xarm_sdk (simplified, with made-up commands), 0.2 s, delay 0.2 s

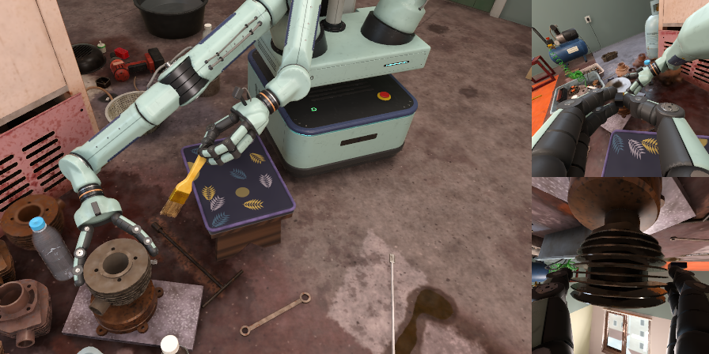R 517 -818 189, 90 16 -40, -18 98 0, 152, tips 0 -92 177, 15 90 178, -15 90 178. L 417 -548 404, 27 -88 -39, -96 -21 -20, 5, tips 0 14 176, 15 -14 178, -15 -14 178. Camera 1142 -688 1090, -64 26 -73, 33 94 4
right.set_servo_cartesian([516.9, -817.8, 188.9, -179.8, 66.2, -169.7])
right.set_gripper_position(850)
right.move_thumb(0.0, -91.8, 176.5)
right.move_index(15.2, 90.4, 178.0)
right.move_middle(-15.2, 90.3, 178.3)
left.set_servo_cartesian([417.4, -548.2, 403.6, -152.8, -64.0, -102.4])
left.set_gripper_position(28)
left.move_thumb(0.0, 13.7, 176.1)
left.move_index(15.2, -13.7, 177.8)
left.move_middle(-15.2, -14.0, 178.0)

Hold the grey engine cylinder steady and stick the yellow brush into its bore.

right.set_servo_cartesian([518.5, -817.7, 188.1, -179.6, 66.2, -169.7])
right.set_gripper_position(816)
right.move_thumb(0.0, -86.6, 176.5)
right.move_index(15.2, 82.4, 178.3)
right.move_middle(-15.2, 82.8, 178.6)
left.set_servo_cartesian([417.5, -548.2, 403.7, -152.8, -64.0, -102.5])
left.set_gripper_position(0)
left.move_thumb(0.0, -4.2, 168.1)
left.move_index(15.2, 0.9, 171.9)
left.move_middle(-15.2, 1.4, 171.9)
